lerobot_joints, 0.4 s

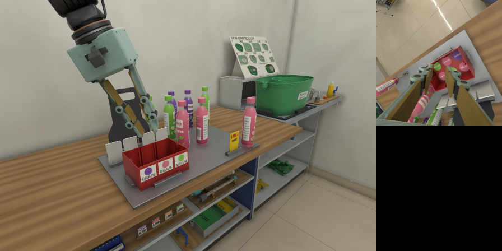R joints 49 18 125 -37 31 23, 359 -539 192, -11 -35 -93, 63 70 -34, 33. Torso joints 21. Camera -124 -317 383, 74 -57 -35, -62 -79 -3
{"j1.pos": 49.0, "j2.pos": 17.5, "j3.pos": 125.4, "j4.pos": -37.3, "j5.pos": 30.9, "j6.pos": 22.6, "grip.pos": 19, "t1.pos": 20.6}

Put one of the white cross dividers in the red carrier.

{"j1.pos": 45.4, "j2.pos": 20.1, "j3.pos": 123.5, "j4.pos": -35.8, "j5.pos": 29.3, "j6.pos": 42.5, "grip.pos": 19, "t1.pos": 20.6}
